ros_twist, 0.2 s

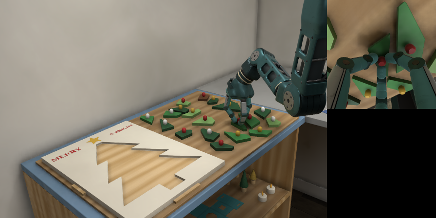R 417 -130 36, 0 0 -100, -91 -42 0, 17, tips 0 -16 153, 15 8 152, -15 8 152. Base. Camera -279 785 566, 72 -58 -39, -64 -76 -6

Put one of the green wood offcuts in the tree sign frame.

twist: {linear: {x: 0.000, y: 0.000, z: 0.000}, angular: {x: 0.00, y: 0.00, z: 0.00}}
gripper: {position: 0.009}
thumb: {thumb_x: 0.000, thumb_y: 0.011, thumb_z: 0.000}
index: {index_x: -0.007, index_y: -0.004, index_z: 0.001}
middle: {middle_x: 0.014, middle_y: -0.008, middle_z: 0.001}
cmd_vel: {linear: {x: 0.000, y: 0.000}, angular: {z: 0.00}}
